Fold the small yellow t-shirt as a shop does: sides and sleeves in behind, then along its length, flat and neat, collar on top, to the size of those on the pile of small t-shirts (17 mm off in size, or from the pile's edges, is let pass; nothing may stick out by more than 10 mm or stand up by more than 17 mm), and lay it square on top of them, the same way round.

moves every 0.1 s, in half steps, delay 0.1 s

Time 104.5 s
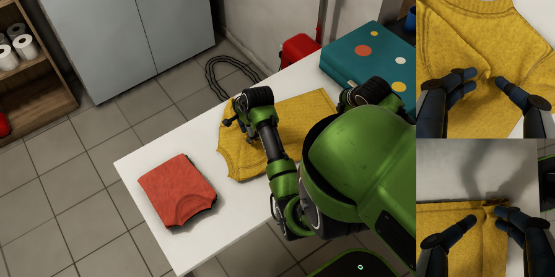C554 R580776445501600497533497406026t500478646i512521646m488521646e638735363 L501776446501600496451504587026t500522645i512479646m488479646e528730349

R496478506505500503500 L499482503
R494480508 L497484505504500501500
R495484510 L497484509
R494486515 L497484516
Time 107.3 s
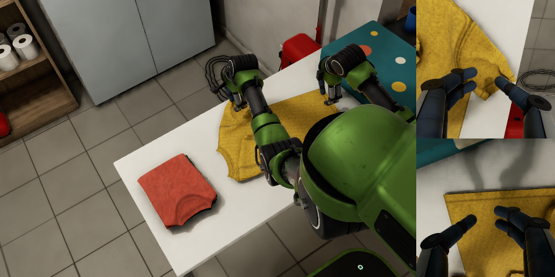C554 R568771477501600500532500405026t500478646i512521646m488521646e620734389 L492771478500600499452501588026t500522645i512479646m488479646e520712378

R482508554 L483508550500502500500
R485506545 L487506542
R490504533 L491504528502502499500
R495502516 L494500515
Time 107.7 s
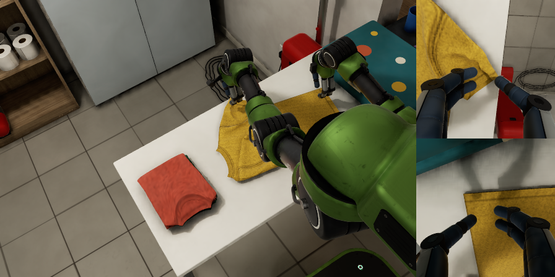C554 R565773486501600500532500405026t500478646i512521646m488521646e615731397 L489773487500600499453501588026t500522645i512479646m488479646e517701389

hold
hold
R499498498
hold
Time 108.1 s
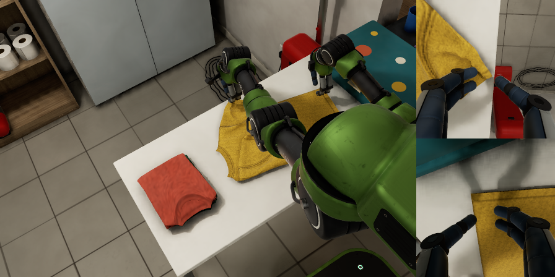C554 R565773489501600500532500405026t500478646i512521646m488521646e614731399 L488774489500600500454500589026t500522645i512479646m488479646e516697392

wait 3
L501496496
hold
L501496496
hold
hold
R499508498t500501500 L503506495i500499500m500499500
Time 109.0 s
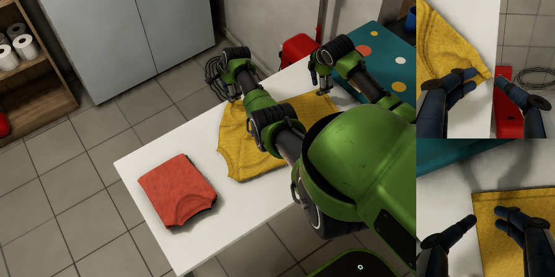C554 R564773489501600500532500405026t500478646i512521646m488521646e614731399 L488773489500600500454500589026t500522645i512479646m488479646e516697391

R499516498t500505498i500497499m500497499 L506514494t500495498i500503499m500503499
R499522498t500502500i500499500m500498500 L508520493t500498500i500502500m500501500
R500522500t500505498i500497499m500497499 L510520492t500494498i500505499m500505499
R500520500t500508497i500493498m500493498 L510518492t500487495i500510497m500510497
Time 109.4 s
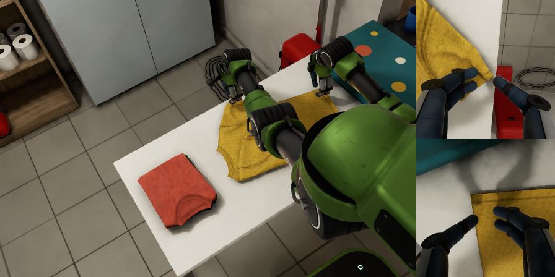C554 R564776489501600500532500405022t500481645i512520646m488520646e614731399 L489776489500600500454500589022t500520644i512481646m488480646e517697392

R500518500t500498501i500500501m500500501 L512516492t500499500i500501500m500501500
R500514500i500502501m500502501 L510514492t500506503i500496502m500496502
R499512498 L506512494
R499510498 L503508495m500497501
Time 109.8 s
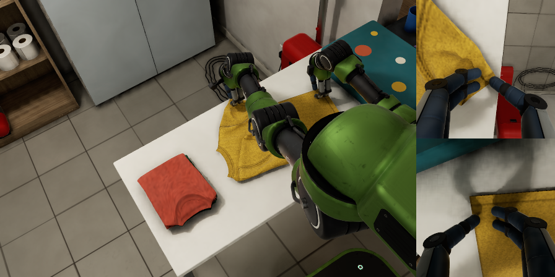C554 R564779489501600500532500405019t500481645i512518646m488518646e614731399 L490779488500600500454500589015t500516644i512484646m488484645e517697392

R499508498 L501506497
R499506498 Li500499500
hold
L503502495
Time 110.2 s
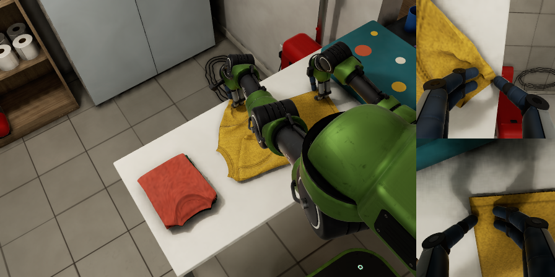C554 R564781489501600500532500405022t500479646i512519646m488519646e614731399 L491780488500600500454500589023t500520646i512481646m488481646e517695393

L501502496
Ri500501501m500501501 Li500498501
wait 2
R503504495t500505500i500495500m500495500 L502502493t500494500i500504501m500504501
R502504493 L503502491
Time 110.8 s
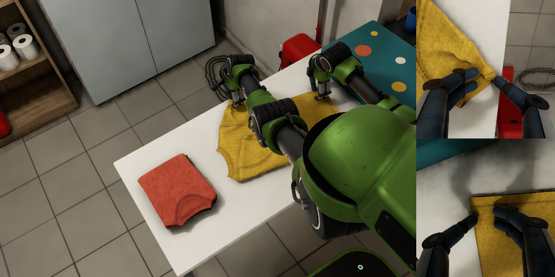C554 R564780489501600500532500405022t500480646i512519647m488519647e614731399 L491780488500600500454500589022t500520646i512481646m488481646e517695393

R503504491t500505500i500495500m500495500 L504502488t500494500i500505500m500505500
R503502491t500505500i500495500m500495500 L504502488t500494500i500505500m500506500
R503502491t500505500i500496500m500496500 L504502488t500494500i500505500m500506500
R503502491t500505500i500496500m500496500 L505502490t500494500i500504501m500506500
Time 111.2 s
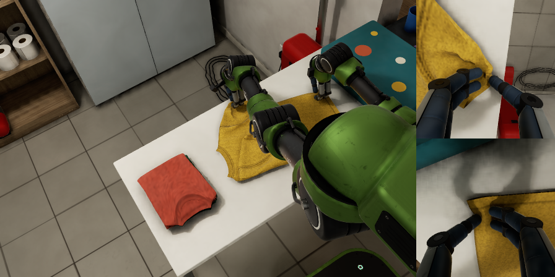C554 R565781488500600500532500405010t500486646i512513646m488513646e615731398 L491780487500600500454500589008t500512646i512487646m488487647e518698391

R503502491t500506500i500496500m500496500 L504502488t500494499i500505500m500506499
R503502491t500506500i500496500m500496500 L505502490t500494499i500505500m500506499
Rt500506499i500496500m500496500 L503502491t500494500i500505500m500505500
Rt500506499i500496500m500496500 Lt500495500i500505500m500505500
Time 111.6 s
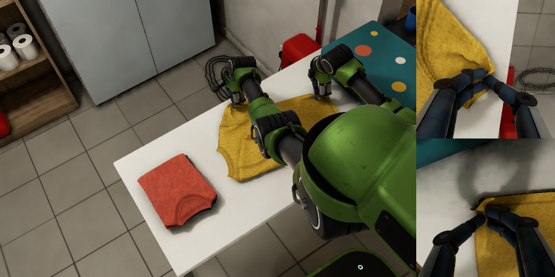C554 R565780487500600500532500405000t500492646i512508646m488508646e616732397 L492780486500600500454500589000t500506645i512492646m488494646e518701389

Rt500505500i500496500m500496500 Li500505500m500505500
Rt500501500i500495500m500495500 Lt500498499i500506500m500505500
R501504497500500500500i500494500m500494500 Lt500492497i500505498m500505498
Ri500493499m500493499 Lt500480490i500514493m500514493
Rt500509496i500494497m500494497 Lt500470481i500522487m500521487
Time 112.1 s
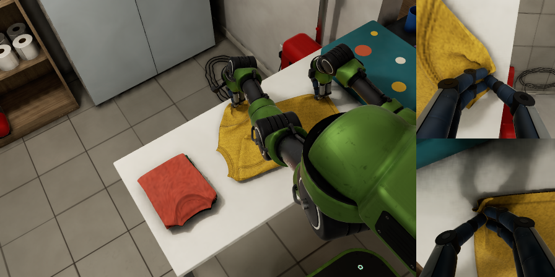C554 R565780487500600500532500405000t500492647i512506648m488506648e616732397 L492780485500600500454500589000t500506647i512495648m488497648e519702388

Rt500522489i500486492m500486492 Lt500469478i500525486m500523486
Rt500531481i500479487m500479487 Lt500471480
Rt500532479i500476486m500477486 Lt500474482
Rm500477487 Lt500478484i500520488m500518489
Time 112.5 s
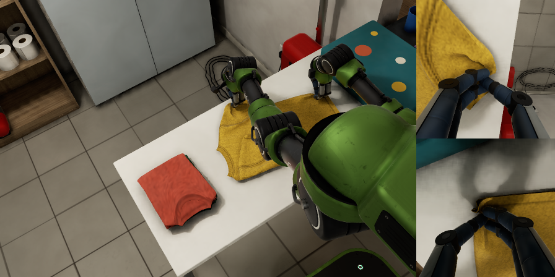C554 R565780487500600501532500405000t500494646i512504647m488504646e616732396 L492781485500600500454500589000t500497642i512499645m488502645e519702388

Ri500477487 Li500518489
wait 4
L501500497
hold
hold
R501498496 L501494497
R503494495 L501490497
R502490493 L501486496
